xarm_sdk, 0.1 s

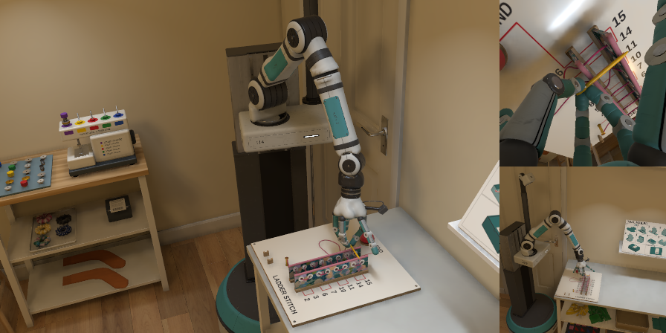R 543 172 74, 26 -10 -96, 15 -98 14, 4, tips 0 -9 146, 105 -34 136, 6 8 146, -7 8 146, -104 -34 136. Base. Camera 1838 -166 1095, -88 4 -48, 9 99 -9
arm.set_servo_cartesian([542.5, 172.3, 74.1, 171.8, -13.7, 10.7])
arm.set_gripper_position(21)
arm.move_thumb(0.0, -9.2, 145.5)
arm.move_index(105.0, -34.4, 135.9)
arm.move_middle(6.4, 7.8, 146.0)
arm.move_ring(-6.7, 8.1, 146.0)
arm.move_little(-104.5, -33.8, 136.5)
base.move(0.0, 0.0, 0.0)

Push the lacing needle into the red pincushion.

arm.set_servo_cartesian([542.8, 173.7, 97.4, 173.2, -13.1, 10.6])
arm.set_gripper_position(0)
arm.move_thumb(0.0, -2.9, 142.0)
arm.move_index(99.0, -32.4, 140.5)
arm.move_middle(2.0, 2.2, 142.4)
arm.move_ring(-2.8, 3.8, 142.9)
arm.move_little(-99.0, -31.8, 140.4)
